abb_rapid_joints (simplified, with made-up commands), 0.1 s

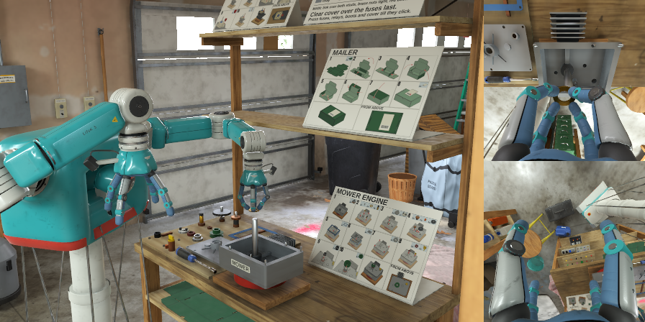R joints 74 75 -39 111 107 -113 -33, 388 -326 443, 0 1 -100, 0 100 1, 126, tips 0 -73 123, 72 0 123, 0 72 123, -72 0 123. L joints 74 65 -70 105 -88 87 69, 451 278 268, 0 0 -100, 97 24 0, 23, tips 0 17 122, 19 0 122, 0 -19 123, -19 0 123. Torso joints 635. Base. Camera 906 -1187 751, -31 93 -21, 95 32 -2
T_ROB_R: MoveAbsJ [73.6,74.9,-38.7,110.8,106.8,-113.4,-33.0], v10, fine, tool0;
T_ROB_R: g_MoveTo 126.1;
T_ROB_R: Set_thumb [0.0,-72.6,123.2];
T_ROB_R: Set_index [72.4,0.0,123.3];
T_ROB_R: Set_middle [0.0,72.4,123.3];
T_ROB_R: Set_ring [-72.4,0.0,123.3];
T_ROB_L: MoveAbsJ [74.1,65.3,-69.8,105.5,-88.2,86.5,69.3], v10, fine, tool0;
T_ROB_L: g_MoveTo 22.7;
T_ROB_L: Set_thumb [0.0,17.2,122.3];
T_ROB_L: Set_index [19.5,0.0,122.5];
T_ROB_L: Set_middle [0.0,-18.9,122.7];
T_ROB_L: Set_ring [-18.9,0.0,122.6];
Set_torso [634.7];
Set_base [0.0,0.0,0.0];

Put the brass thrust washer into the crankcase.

T_ROB_R: MoveAbsJ [73.6,74.8,-38.7,110.8,106.9,-113.5,-32.9], v10, fine, tool0;
T_ROB_R: Set_index [72.3,0.0,123.3];
T_ROB_R: Set_ring [-72.3,0.0,123.3];
T_ROB_L: MoveAbsJ [72.9,63.5,-70.6,104.3,-90.0,85.0,69.6], v150, fine, tool0;
T_ROB_L: g_MoveTo 7.8;
T_ROB_L: Set_thumb [0.0,10.7,119.3];
T_ROB_L: Set_index [8.0,0.0,117.0];
T_ROB_L: Set_middle [0.0,-6.5,117.1];
T_ROB_L: Set_ring [-6.5,0.0,117.1];
